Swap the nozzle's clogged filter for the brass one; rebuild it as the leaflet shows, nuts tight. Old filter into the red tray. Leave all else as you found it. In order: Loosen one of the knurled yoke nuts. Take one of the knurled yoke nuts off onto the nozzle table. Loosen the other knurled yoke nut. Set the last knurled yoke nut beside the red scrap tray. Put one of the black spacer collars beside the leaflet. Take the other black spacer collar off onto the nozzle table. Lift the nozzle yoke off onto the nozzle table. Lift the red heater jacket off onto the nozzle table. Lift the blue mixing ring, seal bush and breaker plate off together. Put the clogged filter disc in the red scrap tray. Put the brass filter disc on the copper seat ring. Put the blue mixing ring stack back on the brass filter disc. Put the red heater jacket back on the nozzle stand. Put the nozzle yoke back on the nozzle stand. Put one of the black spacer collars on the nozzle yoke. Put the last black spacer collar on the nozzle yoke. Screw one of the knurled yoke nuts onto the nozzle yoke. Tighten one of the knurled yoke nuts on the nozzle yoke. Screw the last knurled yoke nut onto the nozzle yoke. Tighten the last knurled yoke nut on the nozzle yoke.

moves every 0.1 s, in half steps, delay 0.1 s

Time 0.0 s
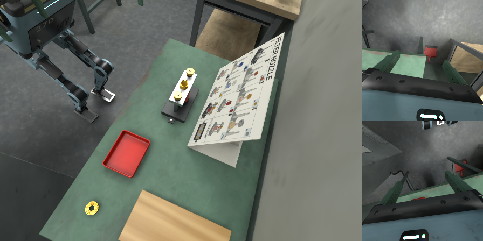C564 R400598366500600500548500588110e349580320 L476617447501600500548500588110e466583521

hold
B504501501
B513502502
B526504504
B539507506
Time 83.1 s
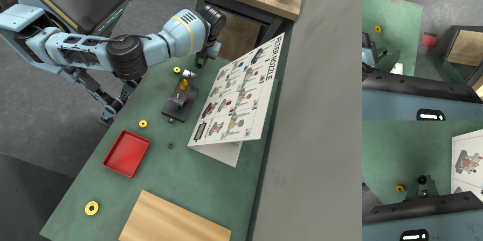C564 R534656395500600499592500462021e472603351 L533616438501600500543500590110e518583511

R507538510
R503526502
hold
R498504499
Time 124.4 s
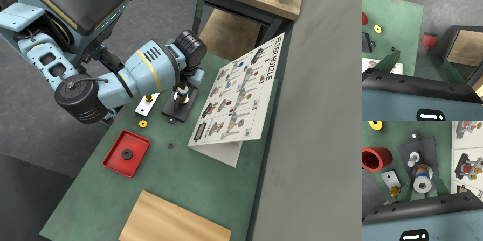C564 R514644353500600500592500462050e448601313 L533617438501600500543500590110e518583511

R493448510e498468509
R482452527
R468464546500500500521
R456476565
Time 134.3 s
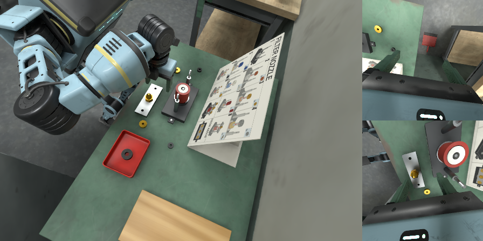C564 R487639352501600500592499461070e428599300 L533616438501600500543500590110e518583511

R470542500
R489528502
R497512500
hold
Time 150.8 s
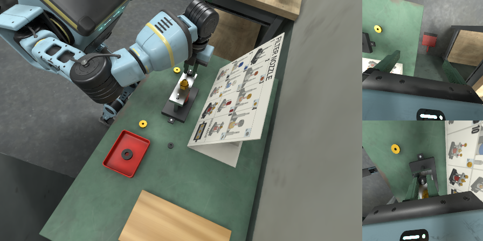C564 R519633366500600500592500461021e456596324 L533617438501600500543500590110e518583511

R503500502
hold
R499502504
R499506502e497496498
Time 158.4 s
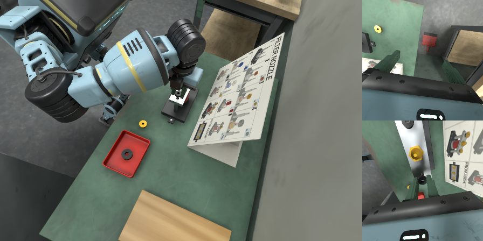C564 R509630339500600500592500462021e439593309 L533617438501600500543500590110e518583511

R500510500
R500510500
R500512500
R498510499
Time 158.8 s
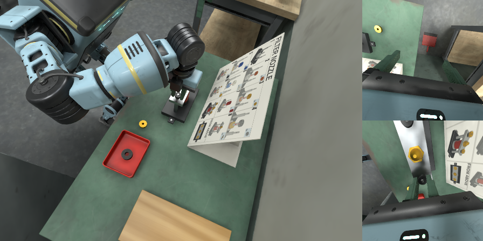C564 R509633339500600500592500462021e439595308 L533617438501600500543500590110e518583511

R500506497
R501504498
hold
R502502501
hold
R500504503
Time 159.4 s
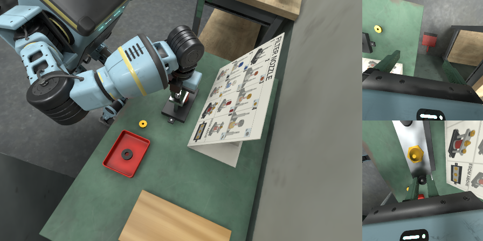C564 R509633339500600500592500462021e439595308 L533617438501600500543500590110e518583511

R499504502
R497504500
R498500496
R501500498
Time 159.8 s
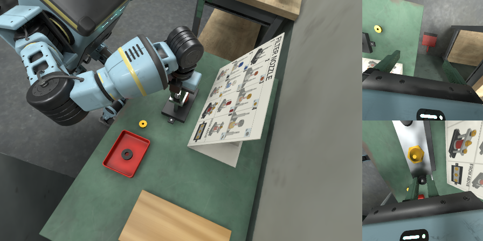C564 R508634339500600500592500462021e439595308 L533617438501600500543500590110e518583511

R504500498
R503500500
R502500501
R500502503
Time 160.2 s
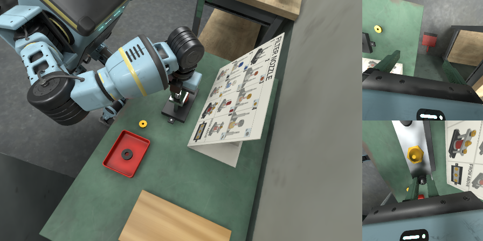C564 R509634339500600500592500462021e439595308 L533617438501600500543500590110e518583511

R500506500
R498508499
R498510499
R500508500
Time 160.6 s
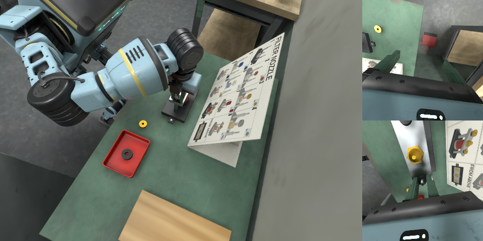C564 R509635339500600500592500462021e439596307 L533617438501600500543500590110e518583511

hold
hold
R500500500
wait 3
R500500500500500500514
hold
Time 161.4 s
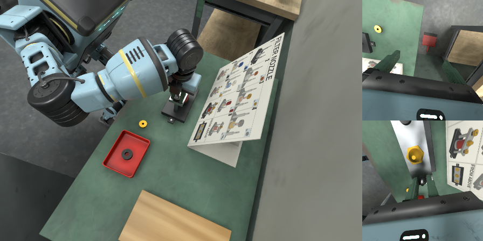C564 R509635339500600500592500462025e439596307 L533617438501600500543500590110e518583511

hold
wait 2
R500490500
R500474500
R491456496
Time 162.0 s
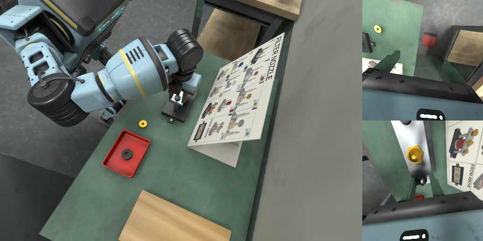C564 R509634339500600500592500462035e439595308 L533617438501600500543500590110e518583511

R477450490500500500513
R454470478
R433502467
R423530462
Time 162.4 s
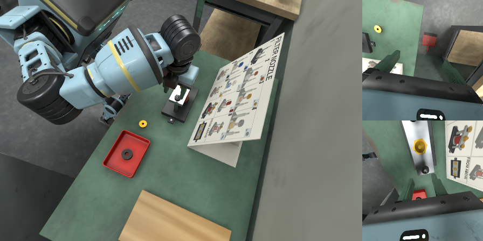C564 R501626336500600500592500462048e431594303 L533617438500600500543500590110e518583511

R427550465
R434564468e428532463
R439572471
R450578477
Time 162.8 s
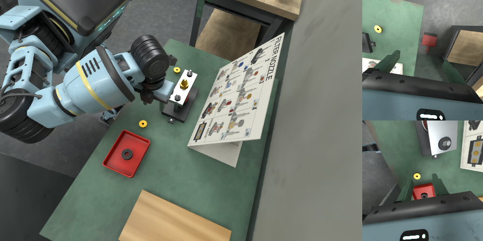C564 R484640327500600500592500462048e415601295 L533616438501600500543500590110e518583511

R462580481
R475568486
R488550493
R496528499
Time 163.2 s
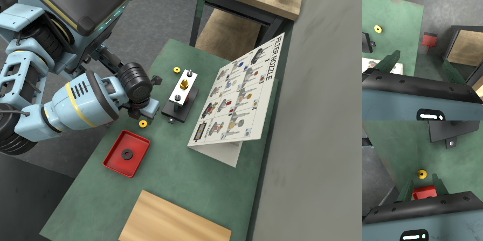C564 R478654324500600500592500462048e407609292 L533617438501600500543500590110e518583511

hold
hold
R500500500
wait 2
R500514500
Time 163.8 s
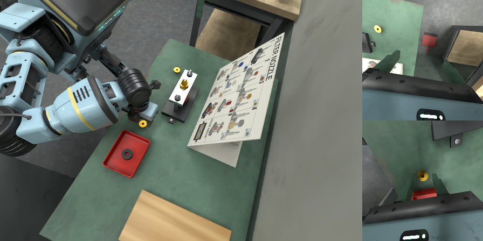C564 R478656324500600500592500462048e407609292 L533617438501600500543500590110e518583511

R502526501
R502532501
R502528501e498504499
R500518500
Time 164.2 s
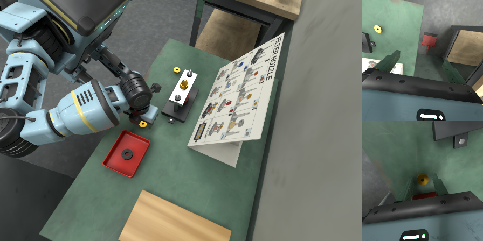C564 R478662324500600500592500462048e407611292 L533617438501600500543500590110e518583511

hold
hold
R498500499500500500475
hold
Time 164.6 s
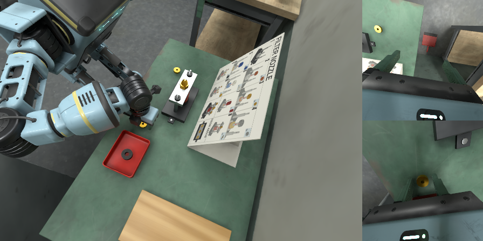C564 R478663324500600500592500462045e407611292 L533617438501600500543500590110e518583511

hold
hold
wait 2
R500490500500500500492
R502474501500494500500
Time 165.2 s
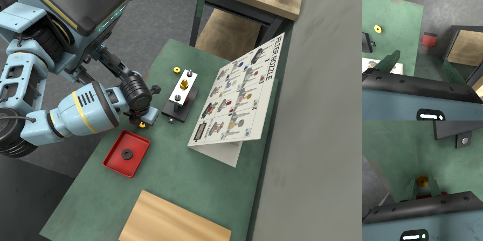C564 R478662324500600500592500462029e407611292 L533617438501600500543500590110e518583511

R506446502500466500500
R509422504500434500500
R517412508500410500500e521468508
R526414512500396500500e535464514
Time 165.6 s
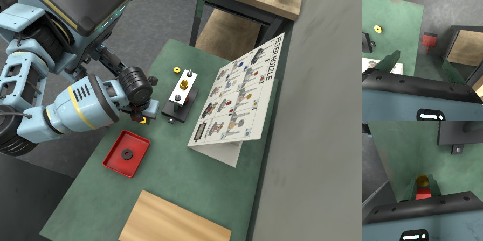C564 R480650325500600500600500495029e410606293 L533617438501600500543500590110e518583511

R537418518498388499500e548466519
R546426522498388499500e558470523
R557434528499388502500e566472529
R564442531500388500500e575476537
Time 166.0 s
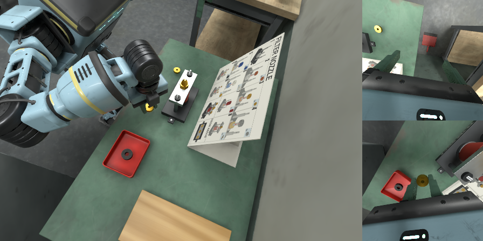C564 R490631330500600500563500578029e423599298 L533616438501600500543500590110e518583511

R570456533500390500500e573482540
R572470534498394499500e572484544
R566492532498416499500e557482541
R552512527498446499500e536488529
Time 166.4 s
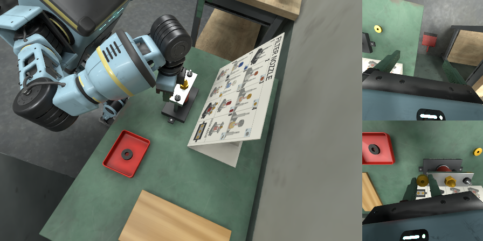C564 R504624337500600500498500600029e438595307 L533617438501600500543500590110e518583511

R529518514501472498500e519498514
R509516504
R500510500
R498504499
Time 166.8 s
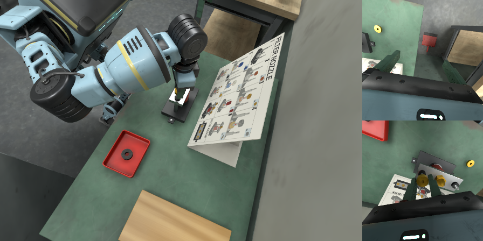C564 R509627339500600500480500598029e440595309 L533617438501600500543500590110e518583511

hold
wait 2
R500502500
R500506500
R500510500
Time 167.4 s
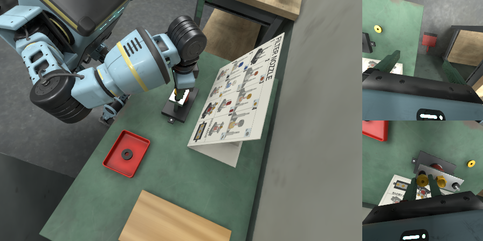C564 R509628339500600500480500598029e440595309 L533617438501600500543500590110e518583511

R500510500
R500510500
R500510500
R500510500
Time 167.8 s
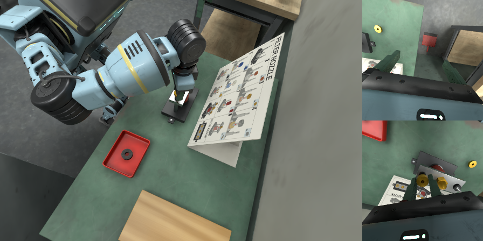C564 R509630339500600500481500598029e440596308 L533617438501600500543500590110e518583511

R500510500
R500508500
R500500500
hold
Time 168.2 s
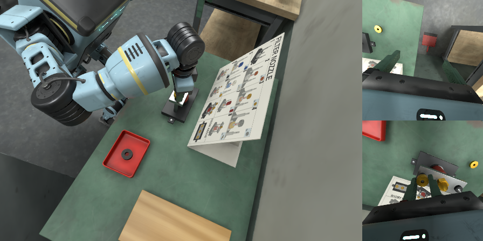C564 R509631339500600500481500598029e440597308 L533617438501600500543500590110e518583511

hold
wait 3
R502500501500546500500
R502500501500590500500
R502500501500606500500
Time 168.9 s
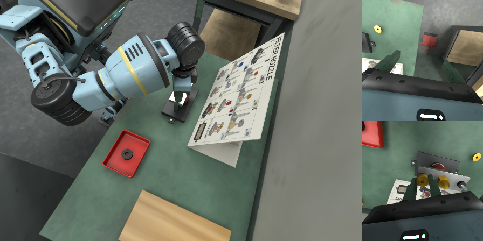C564 R509631339500600500523500597029e440596308 L533616438501600500543500590110e518583511

R502500501500608500500e496486502
R502500501500608500500
R500500503502608501500
R500500503502610501500e499486504
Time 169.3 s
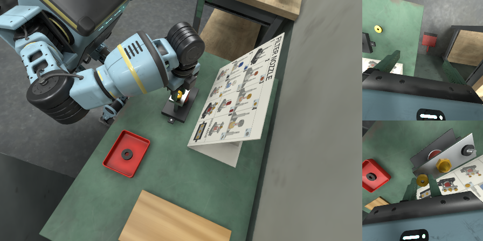C564 R509631339500600500581500558029e439594308 L533616438501600500543500590110e518583511

R500500503502610501500
R500500503500608500500
R502500504500608500500
R502500504502606501500e495484504
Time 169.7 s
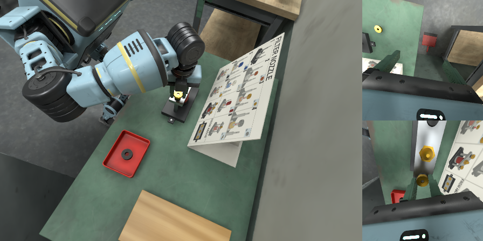C564 R509631339500600500598500479029e438592309 L533616438501600500543500590110e518583511

R502500504502606501500
R502500504500608500500
R502500504500608500500
R502500504502608501500e494482505
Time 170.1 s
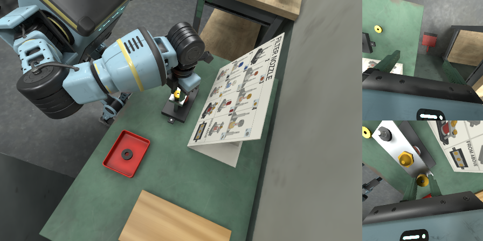C564 R509631339500600499552500414029e438589310 L533617438501600500543500590110e518583511

R502502504502608501500
R503502502502608501500
R503502502500606500500
R503502502501608498500e495482506
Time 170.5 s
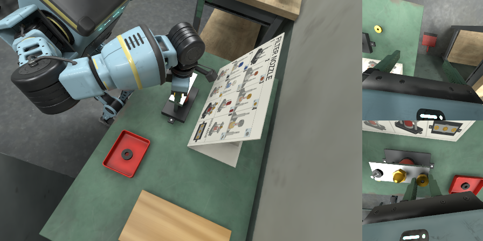C564 R508631339500600500463500407029e437585311 L533616438501600500543500590110e518583511

R503502502501608498500
R503502502500608500500
R503502502502608501500
R502502504500608500500e494476511
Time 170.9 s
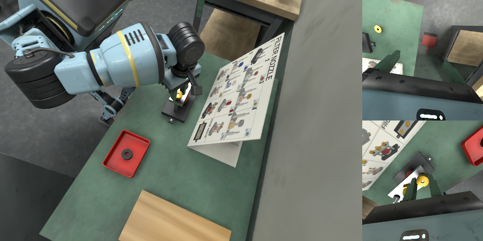C564 R509631339500600500411500454029e436582312 L533616438501600500543500590110e518583511

R502502504500608500500
R502502504502608501500
R502502504502608501500
R502502504500608500500
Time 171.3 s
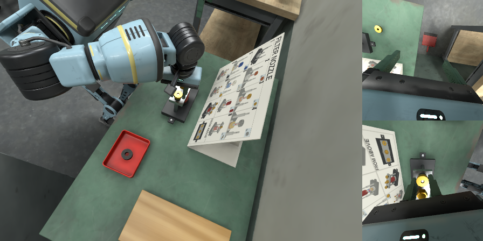C564 R509631339500600500406500534029e435577314 L533616438501600500543500590110e518583511

R502502504502602501500e496476515
R502502504502562501500
hold
hold
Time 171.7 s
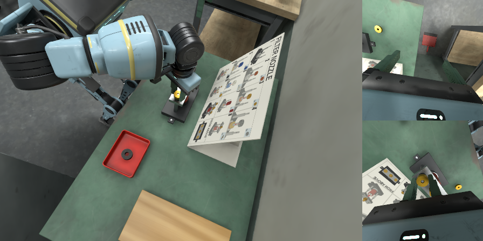C564 R509631339500600500433500574029e434574316 L533616438501600500543500590110e518583511

hold
R500500500500500500500
hold
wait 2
R500502503500454500510e508538479
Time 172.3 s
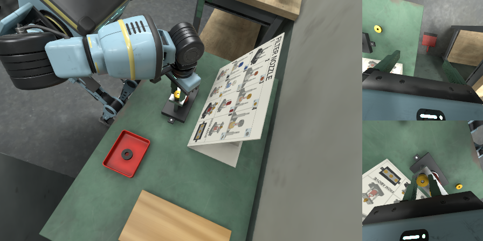C564 R509631339500600499430500571031e434574316 L533617438501600500543500590110e518583511

R502502504500408500506e513558470
R501502498500392500500
R501500498500392500500
R500500500500394500500
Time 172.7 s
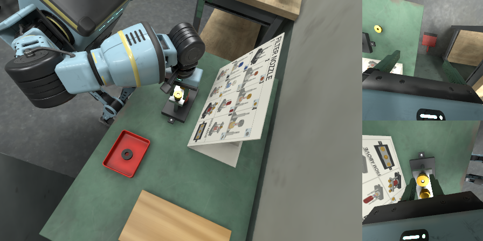C564 R509632339500600500400500509035e436583312 L533617438501600500543500590110e518583511

R500500500501392498500
R498500499501390498500e500514493
R498500499498392499500
R500500500498392499500
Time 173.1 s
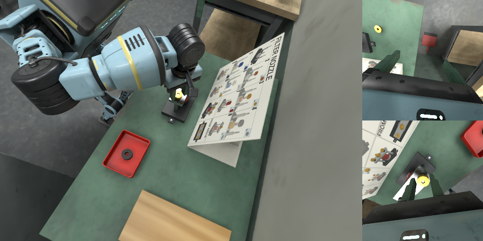C564 R509632339500600500426500433035e437587310 L533616438501600500543500590110e518583511

R500500500500392500500
R501500498500392500500e504510498
R500500500498392499500
R499500502500392500500e498502499
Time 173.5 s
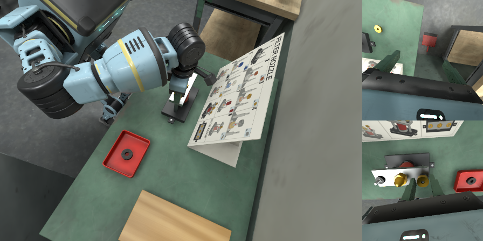C564 R509632339500600500498500400035e438590309 L533616438501600500543500590110e518583511

R500500500500392500500
R501498498500392500500
R500500500500390500500
R500500500500392500500e500508497
